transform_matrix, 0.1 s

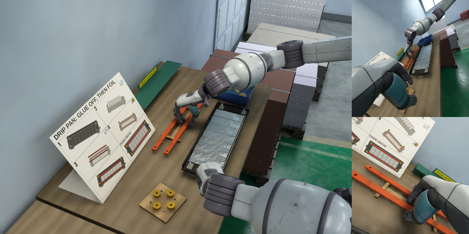R 830 86 30, 0 -1 -100, 100 -3 0, 25, tips 22 36 154, 30 82 155, 6 81 155. L 582 517 163, 10 -14 -98, -57 81 -17, 34, tips 21 -31 153, 30 -85 155, 6 -85 154. Base. Camera 425 1113 962, 31 -71 -64, -92 -40 0
right matrix: 0.030 1.000 0.004 0.830 1.000 -0.030 -0.007 0.086 -0.006 0.004 -1.000 0.030; gripper: 0.025; thumb: 0.022 0.036 0.154; index: 0.030 0.082 0.155; middle: 0.006 0.081 0.155
left matrix: -0.818 -0.567 0.098 0.582 -0.575 0.805 -0.142 0.517 0.001 -0.173 -0.985 0.163; gripper: 0.034; thumb: 0.021 -0.031 0.153; index: 0.030 -0.085 0.155; middle: 0.006 -0.085 0.154
base: 0.000 0.000 0.000

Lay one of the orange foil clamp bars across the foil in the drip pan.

right matrix: 0.029 1.000 -0.002 0.830 1.000 -0.029 -0.006 0.086 -0.006 -0.001 -1.000 0.028; gripper: 0.019; thumb: 0.022 0.035 0.154; index: 0.030 0.076 0.155; middle: 0.006 0.075 0.155
left thumb: 0.022 -0.031 0.153
